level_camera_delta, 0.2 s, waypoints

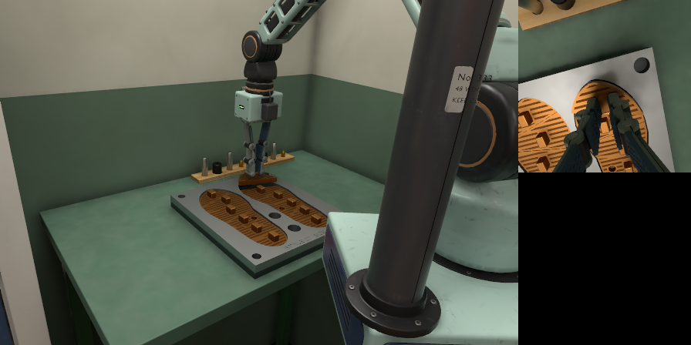R 9 358 876, 0 100 -1, 79 1 62, 12. Base. Camera 1284, 2 39 92, 100 -5 0

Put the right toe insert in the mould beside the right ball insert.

R501503500501500499488
